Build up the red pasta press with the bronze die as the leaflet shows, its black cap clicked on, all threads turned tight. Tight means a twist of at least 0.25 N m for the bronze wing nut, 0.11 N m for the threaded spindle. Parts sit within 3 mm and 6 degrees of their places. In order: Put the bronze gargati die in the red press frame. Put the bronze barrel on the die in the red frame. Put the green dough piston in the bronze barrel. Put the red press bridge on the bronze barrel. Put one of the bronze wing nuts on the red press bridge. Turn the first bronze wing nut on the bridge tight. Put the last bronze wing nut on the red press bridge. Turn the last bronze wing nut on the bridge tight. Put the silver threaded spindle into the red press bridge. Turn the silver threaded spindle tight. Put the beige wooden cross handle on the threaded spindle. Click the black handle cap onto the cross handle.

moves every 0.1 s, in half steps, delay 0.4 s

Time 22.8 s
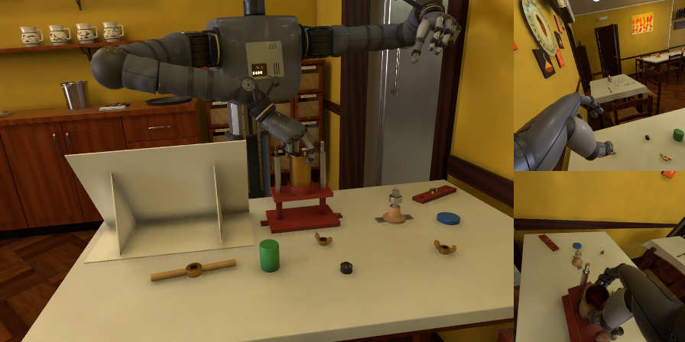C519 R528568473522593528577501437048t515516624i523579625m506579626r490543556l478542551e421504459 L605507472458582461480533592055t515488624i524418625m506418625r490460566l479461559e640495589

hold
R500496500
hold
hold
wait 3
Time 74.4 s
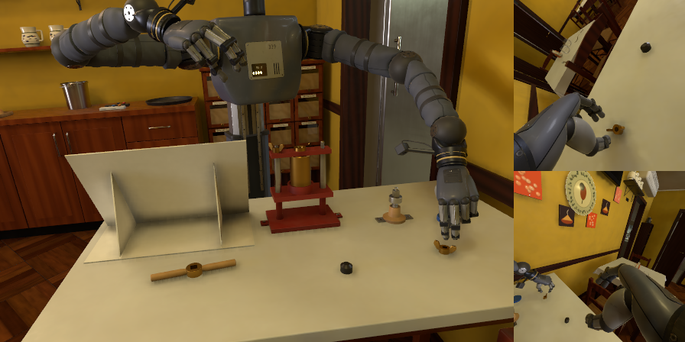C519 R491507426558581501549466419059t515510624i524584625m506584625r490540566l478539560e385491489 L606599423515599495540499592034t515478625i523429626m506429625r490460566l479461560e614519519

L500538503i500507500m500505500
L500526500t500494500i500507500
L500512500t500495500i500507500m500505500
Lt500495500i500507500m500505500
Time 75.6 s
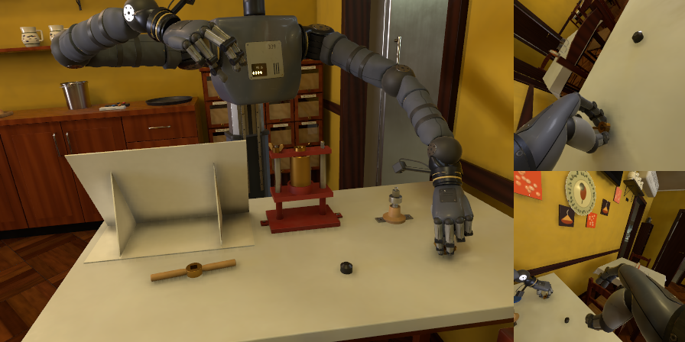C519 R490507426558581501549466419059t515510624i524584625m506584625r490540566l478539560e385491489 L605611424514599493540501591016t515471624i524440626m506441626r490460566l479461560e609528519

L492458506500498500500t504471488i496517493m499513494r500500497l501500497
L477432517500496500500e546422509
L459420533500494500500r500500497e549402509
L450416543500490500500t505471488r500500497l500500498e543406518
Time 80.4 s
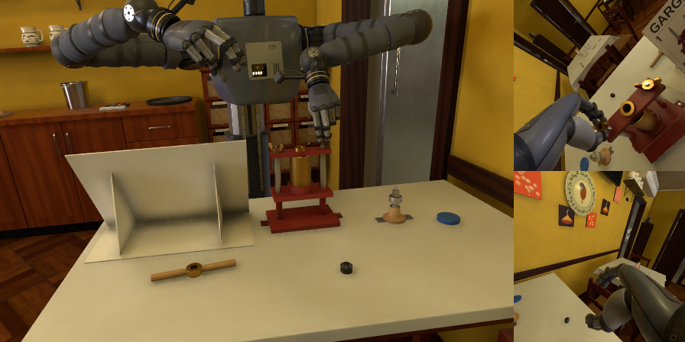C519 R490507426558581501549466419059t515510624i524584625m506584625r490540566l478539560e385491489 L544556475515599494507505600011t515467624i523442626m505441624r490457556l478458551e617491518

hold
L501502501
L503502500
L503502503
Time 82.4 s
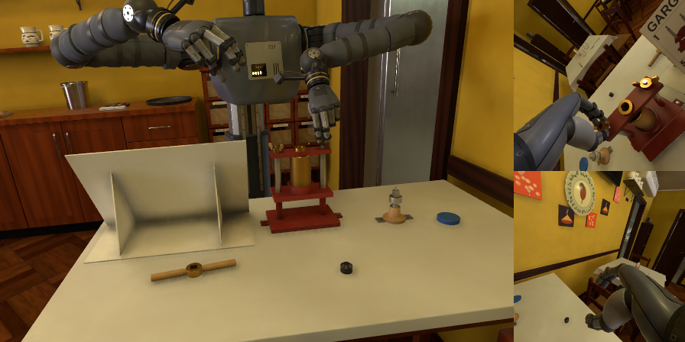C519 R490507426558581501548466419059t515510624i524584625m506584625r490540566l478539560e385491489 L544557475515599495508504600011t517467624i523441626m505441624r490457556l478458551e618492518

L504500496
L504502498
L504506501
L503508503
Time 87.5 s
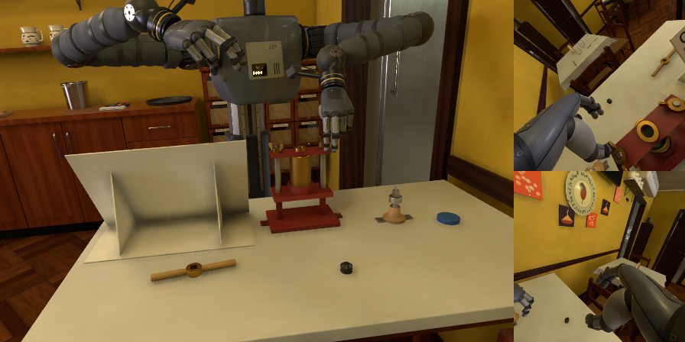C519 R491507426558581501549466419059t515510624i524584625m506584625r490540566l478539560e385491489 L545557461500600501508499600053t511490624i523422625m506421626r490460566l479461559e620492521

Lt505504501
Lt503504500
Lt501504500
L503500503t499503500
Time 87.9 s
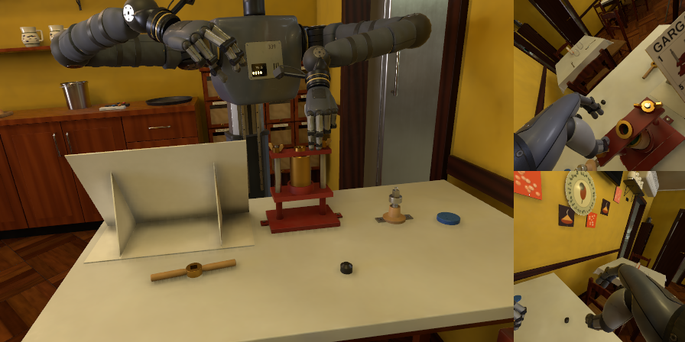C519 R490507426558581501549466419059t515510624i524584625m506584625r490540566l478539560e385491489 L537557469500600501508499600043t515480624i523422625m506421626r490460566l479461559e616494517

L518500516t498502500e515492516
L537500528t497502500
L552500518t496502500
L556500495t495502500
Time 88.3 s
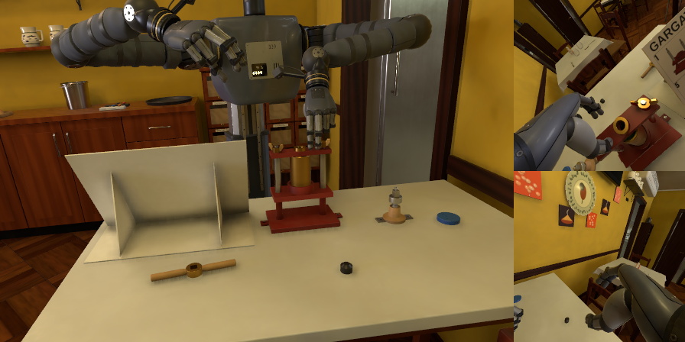C519 R491507426558581501549466419059t515510624i524584625m506584625r490540566l478539560e385491489 L537557470500600501508499600047t518483624i523422625m506421626r490460566l479461559e616494517

L545500468t495502500
L525500449
L495500446t496499500e479496475
L470502453e469494460
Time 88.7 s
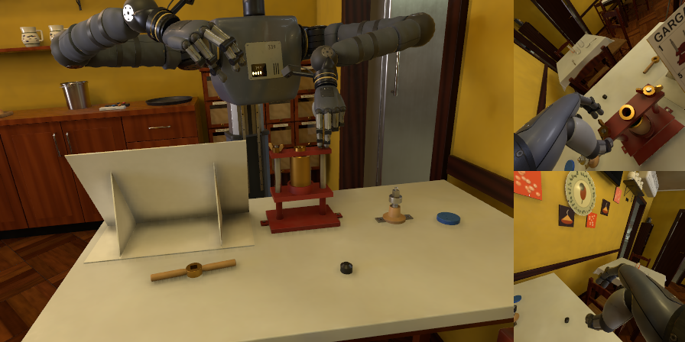C519 R491507427558581501549466419059t515510624i524584625m506584625r490540566l478539560e385491489 L547557473499600501508499600048t517485624i523422625m506421626r490460566l479461559e624493525

L452500475t500496500
L445500501t502495500
L453500528t504495500
L468500547t506496500
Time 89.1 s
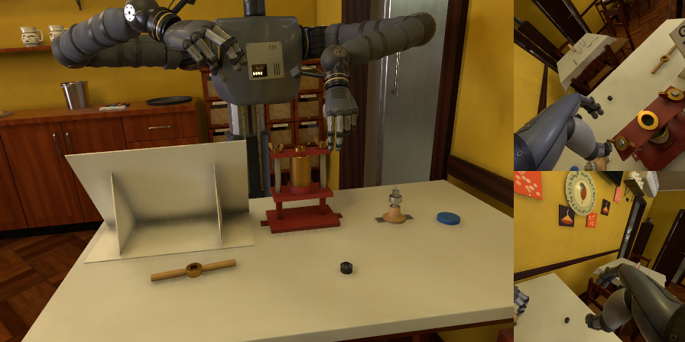C519 R491507426558582501549466419059t515510624i524584625m506584625r490540566l478539560e385492489 L548557464500600501508499600052t512489624i523422625m506421626r490460566l479461559e623493524

L495502555t507499500
L522502556t506503500e531496531
L545502536t504505501e537490542
L557500509t501506501e539492546
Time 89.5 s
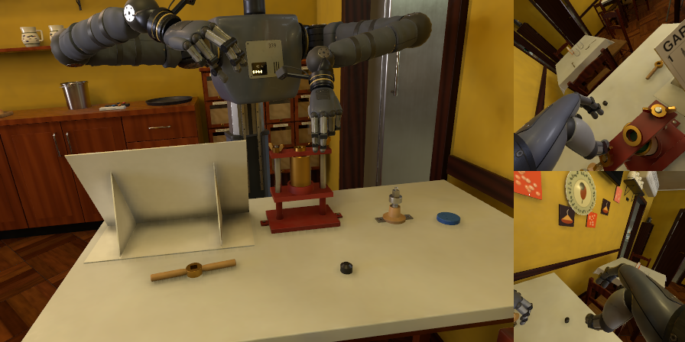C519 R491508426558581501549467419059t515510624i524584625m506584625r490540566l478539560e385490489 L538557466500600501508499600044t511480624i523422625m506421626r490460566l479461559e616493517

L550500478t498505501
L535502456t496504500
L509502446t495502500
L482500446t495499499
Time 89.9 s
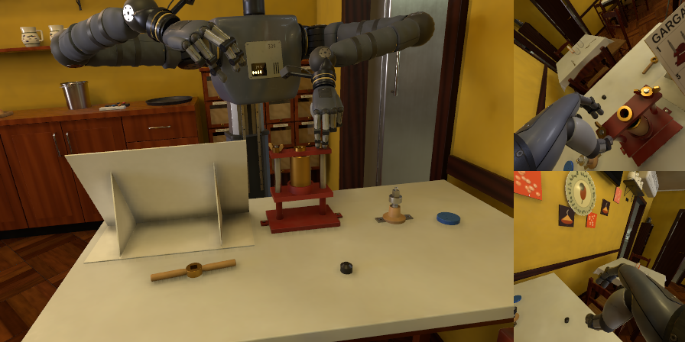C519 R490507426558581501548466419059t515510624i524584625m506584625r490540566l478539560e385491489 L546557473500600501508499600046t520483624i523422625m506421626r490460566l479461559e623492525

L459500465t496496499
L446500488t499494499
L448500515t502493500e469502469
L458500540t505494501e485498484
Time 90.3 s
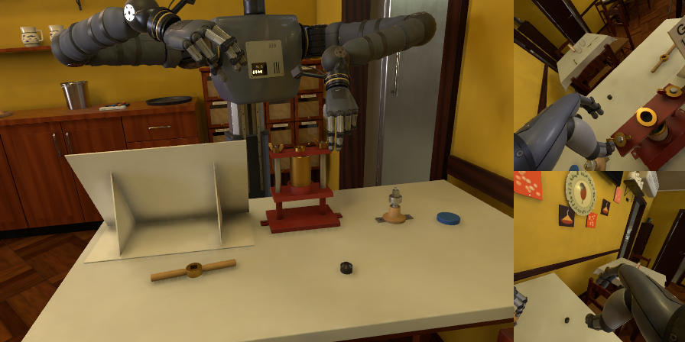C519 R491507426558581501549466419059t515510624i524584625m506584625r490540566l478539560e385491489 L548558463500600501508499600054t515491625i523422625m506421626r490460566l479461559e622492523

L483500555t506497501e503496503
L510500558e519496520
L537500542t504504501e536500538
L555500520t501505500
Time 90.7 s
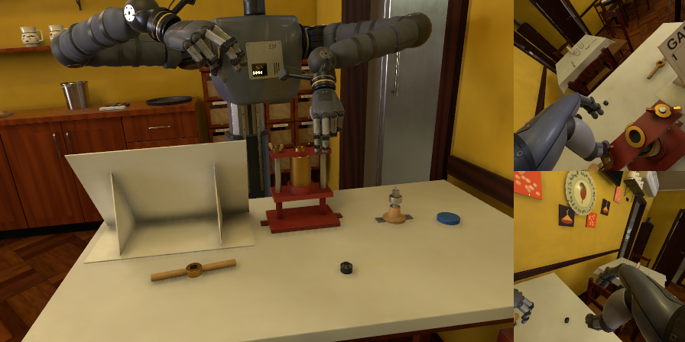C519 R491507426558581501549466419059t515510624i524584625m506584625r490540566l478539560e385491489 L538558465500600501508499600045t511481624i523422625m506421626r490460566l479461559e616493517

L549502491t499506500
L535502467t497505500
L520500469t496503500
Lt495500500
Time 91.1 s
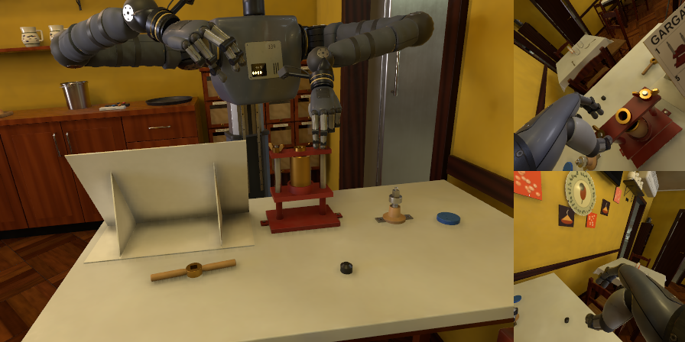C519 R490507426558581501549466419059t515510624i524584625m506584625r490540566l478539560e385491489 L544558473500600501508499600044t519481625i523422625m506421626r490460566l479461559e622493524

L501500496t495498500
Lt495497500
Lt496496500
Lt497495499
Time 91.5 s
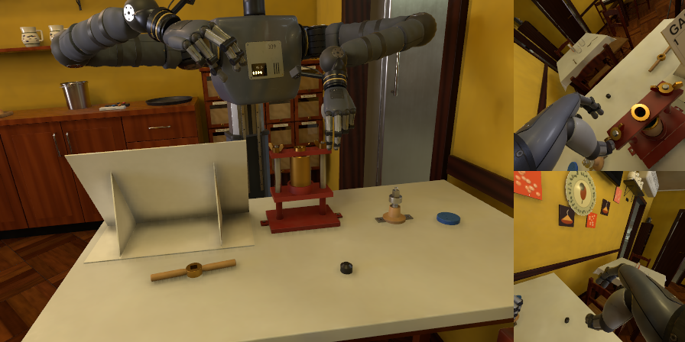C519 R490507426558581501549466419059t515510624i524584625m506584625r490540566l478539560e385491489 L549558469500600501508499600052t518488625i523422625m506421626r490460566l479461559e624493526

L500500494t498495499
L501500490t499494499
L501500487
L500500489
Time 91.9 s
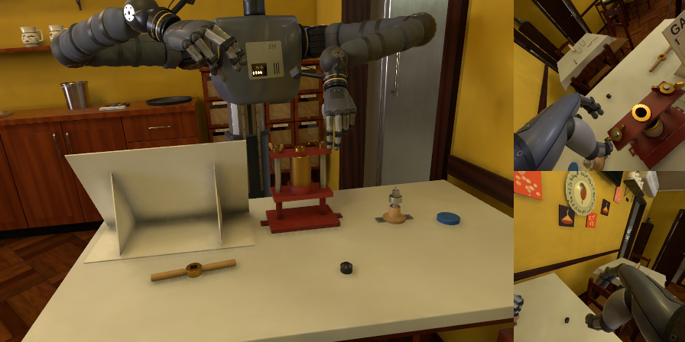C519 R491507426558581501549466419059t515510624i524584625m506584625r490540566l478539560e385491489 L549558469500600501508499600052t514488625i523422625m506421626r490460566l479461559e624493526

L497498489t500495500
L497498489t500495500
L495500487t501494500
L494500489
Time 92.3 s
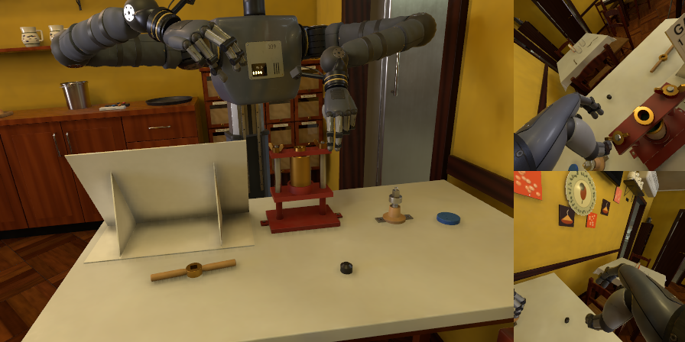C519 R491507426558581501549466419059t515510624i524584625m506584625r490540566l478539560e385491489 L549558467500600501508499600050t513486624i523422625m506421626r490460566l479461559e623493525

L493500490t502494500
L491500492
L490500491t503494500
L488500492t504493500e491492489
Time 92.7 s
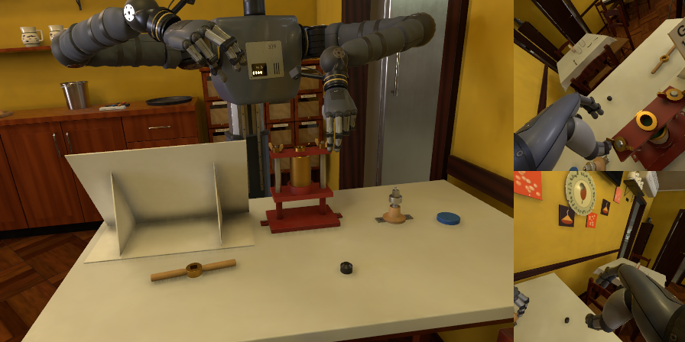C519 R491507426558581501549466419059t515510624i524584625m506584625r490540566l478539560e385491489 L548558465500600501508499600049t513486624i523422625m506421626r490460566l479461559e622493524

L487500493t505492500e487494488
Re500504500 L485500492t507491500
L484500494
L483500495t510490499
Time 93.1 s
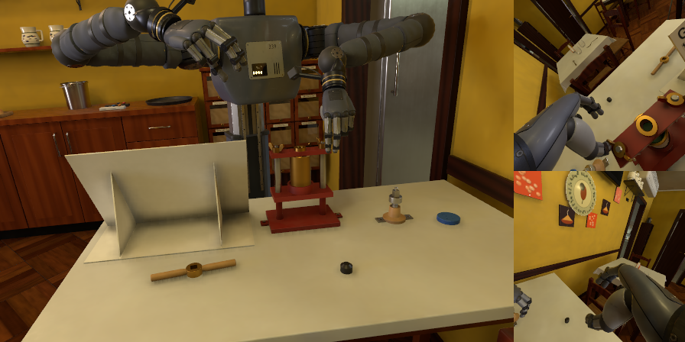C519 R491507427558581501549466419059t515510624i524584625m506584625r490540566l478539560e385491489 L547558463500600501508499600051t511487624i523422625m506421626r490460566l479461559e620492522

L480500498t512488499
L479500500t514488499
L477498501t516487499
L473498503t518487499
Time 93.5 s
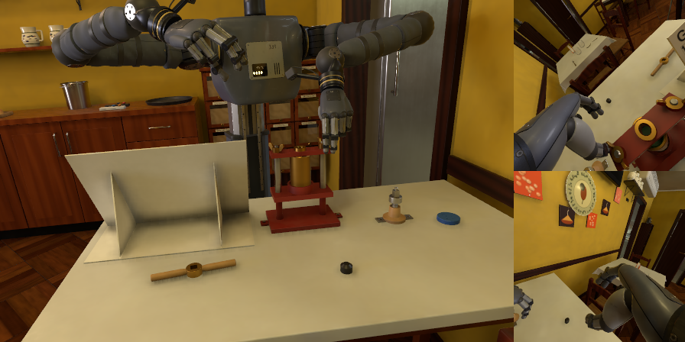C519 R491507427558582501549466419059t515510624i524584625m506584625r490540566l478539560e385491489 L545558462500600501508499600052t508488624i523422625m506421626r490460566l479461559e619492520

L472498504t520487499
L471498506t522487499
L469498507t524487499
L493498499500500500500t526487499
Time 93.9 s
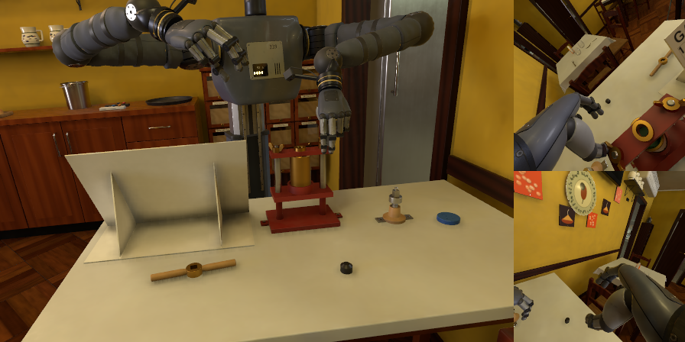C519 R492507426558582501549466419059t515510624i524584625m506584625r490540566l478539560e385491489 L544558463500600501508499600050t506486623i523422625m506421626r490460566l479461559e618492519

Lt528488499
Lt526488498
hold
L482500499t524487498
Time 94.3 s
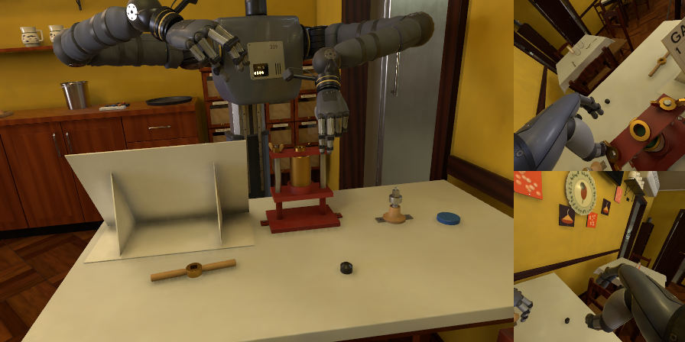C519 R492507426558582501549467419059t515510624i524584625m506584625r490540566l478539560e385491489 L544558463501600501509499600048t508485623i523422625m506421626r490460566l479461559e618492519

hold
L483498501
L499494507t523487498
L513486512
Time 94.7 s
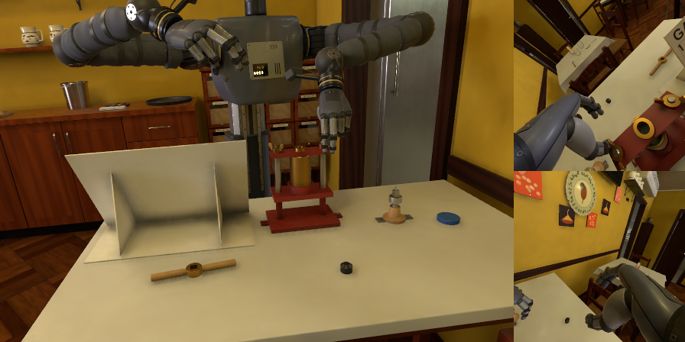C519 R492507426558582501549466419059t515510624i524584625m506584625r490540566l478539560e385491489 L545558463501600501509499600048t513485624i523422625m506421626r490460566l479461559e619492520

L515476511
L515470508497496500500t514493497
R499498501 L527488509489494500500t511497498
R500500500 L547514511480490501500t500501500i500502500m500502500
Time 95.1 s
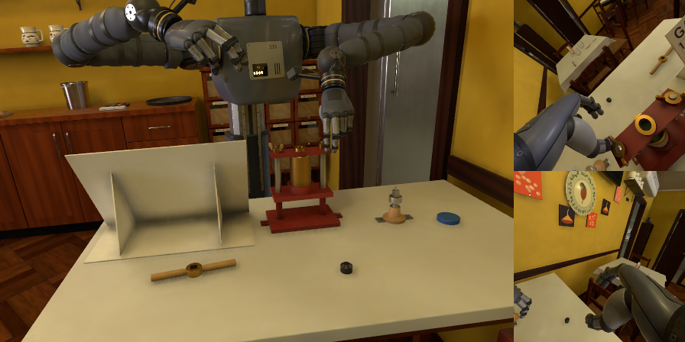C519 R491507426558582501549467419059t515510624i524584625m506584625r490540566l478539560e385491489 L548557464501600501509499600043t522480625i523422625m506421626r490460566l479461559e621492523

L563532511473488500500t484507502e539540558
Re500498500 L570542513469486501500t481508502e538548565
L574548514470482500500t487507501
L578552512479480500500t493503500
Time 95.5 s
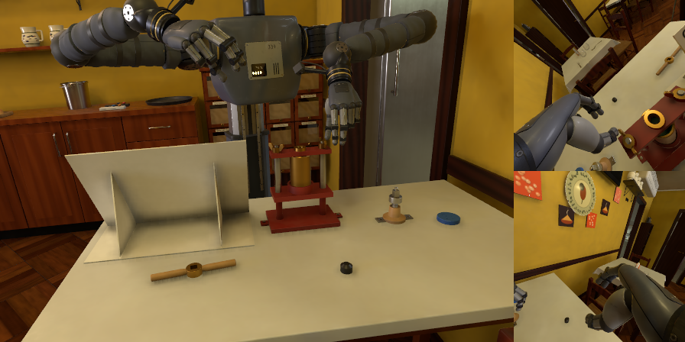C519 R490507426558581501548466419059t515510624i524584625m506584625r490540566l478539560e385491489 L553555465501600495507505600037t536474622i523422625m506421626r490460566l479461559e625491527

L582554508497478500500
L581554504514478502500e511504532
L575550501527482506500e505484513
L565544500531486507500
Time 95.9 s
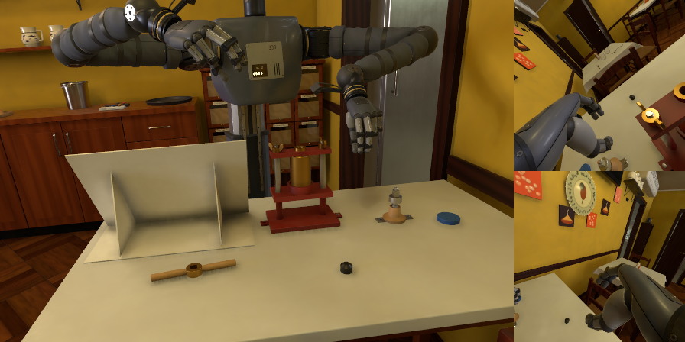C519 R491507426558581501549466419059t515510624i524584625m506584625r490540566l478539560e385491489 L571565467503596473493528596044t517482624i523424625m506423626r490460566l479461559e635504545

L551540501529488507500
L538538500522492506500
R499498501 L520536499511496502500
L506528500
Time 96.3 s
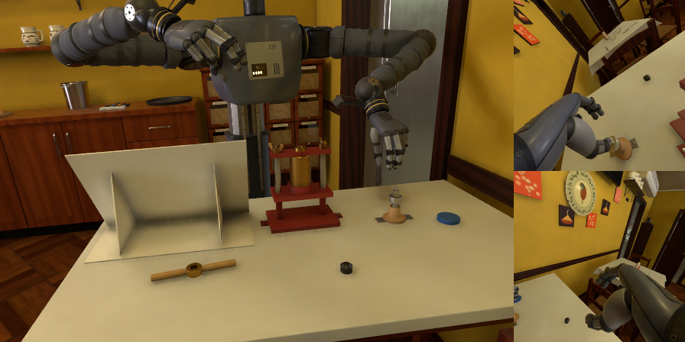C519 R491507426558581501549466419059t515510624i524584625m506584625r490540566l478539560e385491489 L587577468502599490479511597044t515482624i523424625m506423626r490460566l479461559e636503550

R499500501 L500514500500500500500
L500504500
hold
R500500500
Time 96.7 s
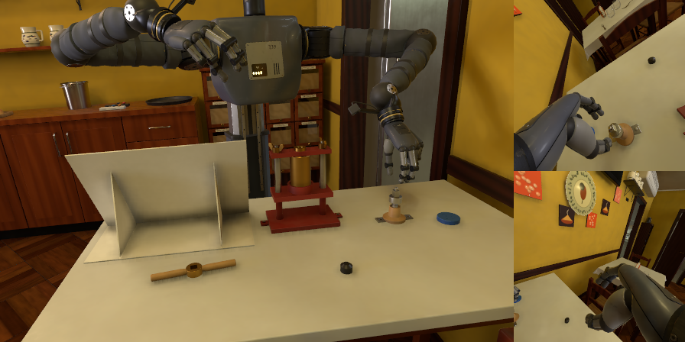C519 R491507426558581501549466419059t515510624i524584625m506584625r490540566l478539560e385491489 L593584468500600500475500597044t515482624i523424625m506423626r490460566l479461559e636503549

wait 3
L499516499
L498536496
L500550494
L498552496501502499500t500496500i500504500m500505500e491522483
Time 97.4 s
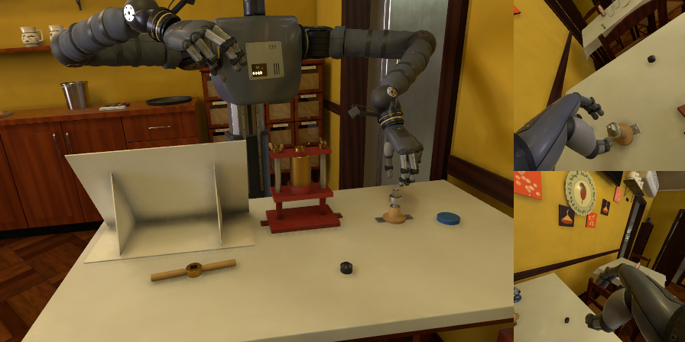C519 R491507426558581501549466419059t515510624i524584625m506584625r490540566l478539560e385491489 L593585468500600500475500597044t515482624i523424625m506423626r490460566l479461559e636504549

L499542499t500495500i500505500e492518488
L499526499i500505500m500506500e495512493
L500514503t499496500i500505500m500506500
L501504501t499497500i500505500m500506500
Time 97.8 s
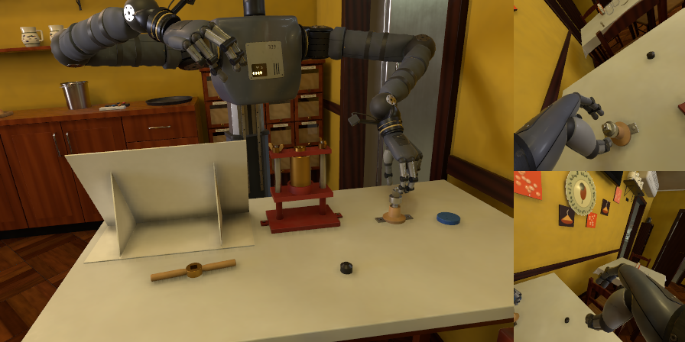C519 R491507426558581501549466419059t515510624i524584625m506584625r490540566l478539560e385491489 L592593467500600500475500597044t515482624i523424625m506424626r490460566l479461559e634509546

L500500500t500497500i500505500m500506500
Lt500501500i500505500m500501500
Lt500499500i500501500m500502499
Lt501487497i499504498m500506497r500500499l500499499
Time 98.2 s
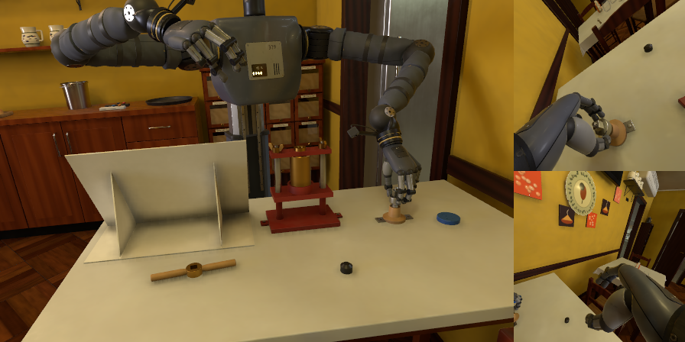C519 R491507426558581501549466419059t515510624i524584625m506584625r490540566l478539560e385491489 L592599467500600501476499597031t515477624i523430625m506431626r490460566l479461559e633511545

Lt502475493i499509497m500511496r500500497l501499498
Lt503469489i498513495m499514494l501499497
L500496500t503471490i499514496r500500497
L500480500m499515494r500500497l500500498
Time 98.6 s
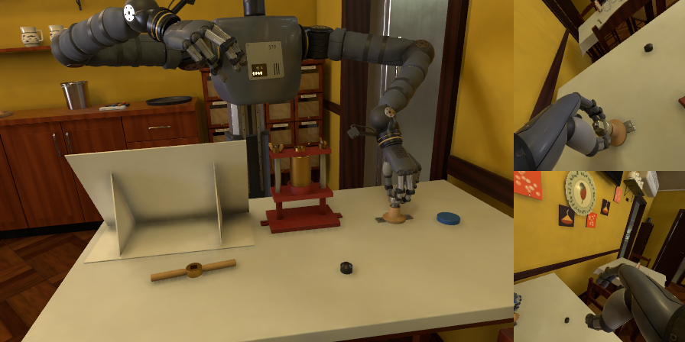C519 R491507426558581501549466419059t515510624i524584625m506584625r490540566l478539560e385491489 L592598467500600500475500597029t515478625i524433626m506434626r490460566l479461559e633511545

L500460500i498515496r500500497l500500498
L500448500r500500497l500500498
L497440500
L494428500r500499497l500499498e506460505
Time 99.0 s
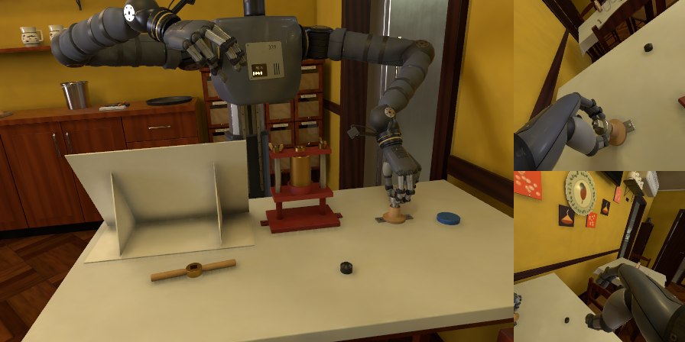C519 R491507426558581501549466419059t515510624i524584625m506584625r490540566l478539560e385491489 L592598467500600501475499597025t515474624i524434625m506434625r490460563l479460556e634511545

L486418501e507454507
L469410501e501456496
L456406503500500500500t502472490r499499498l500499498e500458489
Re500502500 L449404505e494456483
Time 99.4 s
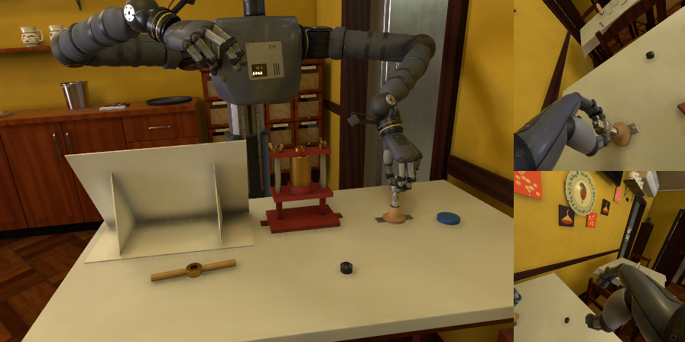C519 R491507426558581501549466419059t515510624i524584625m506584625r490540566l478539560e385491489 L592586467500600500475500597025t515474624i524434625m506434625r490460560l479460554e635504547

L446406502e492454479
L446406502r500498499e488450475
L446406505
L444408505
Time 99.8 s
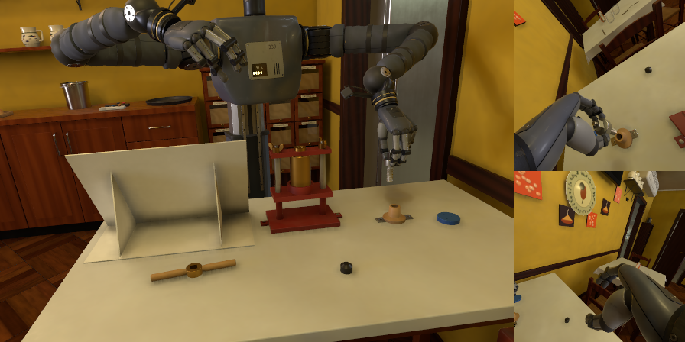C519 R491507426558581501549466419059t515510624i524584625m506584625r490540566l478539560e385491489 L585567468500600500475500597025t515474624i524434625m506435625r490459557l478459552e635494546

L438414506
L428422505e465448455
R500500500 L417436505e455448445
L405464506e445462433
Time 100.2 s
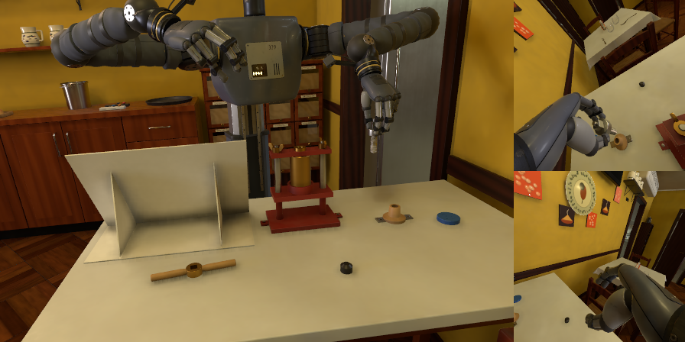C519 R491507426558581501549466419059t515510624i524584625m506584625r490540566l478539560e385491489 L575549469500600500475500597025t515474624i524434625m506434625r490457556l478458551e633487541

L398492507e436478425
L400516509e429492424
L406534508501502501500e427506428
L422542505e436516439
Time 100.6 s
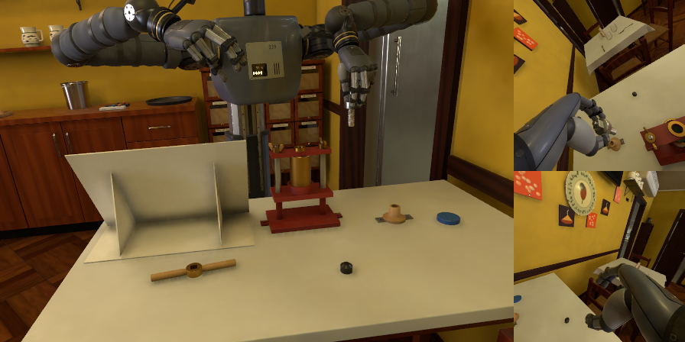C519 R491507426558581501549466419059t515510624i524584625m506584625r490540566l478539560e385491489 L557531470500600500475500597025t515474624i524434625m506434625r490457556l478458551e622474528

L442542504e450520454
L469538504e471518473
L489528503499500501500
L499514501
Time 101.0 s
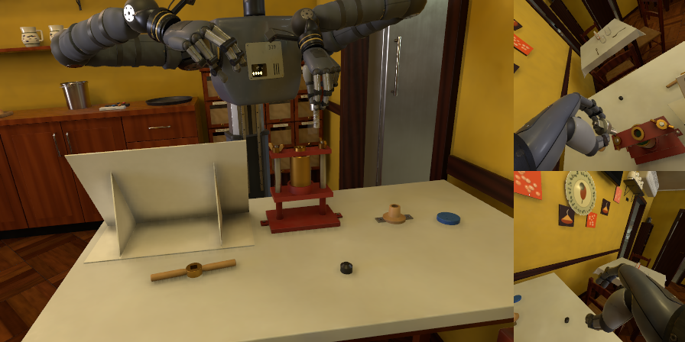C519 R491507426558581501549466419059t515510624i524584625m506584625r490540566l478539560e385491489 L535536472500600501476499597025t515474624i524434625m506434625r490457556l478458551e606475512

hold
hold
hold
hold
